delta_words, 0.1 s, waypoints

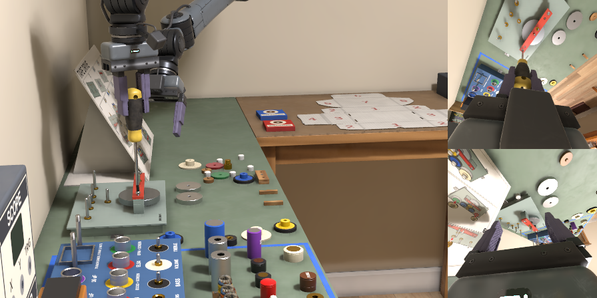R -160 399 1582, -12 84 -53, 97 -1 -22, 90. L -174 292 1336, 1 100 0, 87 -1 50, 31. Base. Camera 526, 0 27 96, 100 2 0

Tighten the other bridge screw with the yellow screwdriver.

R away 1 tipnear 1 L left 1 down 4 cw 29 tipleft 1 close 31 B500500500
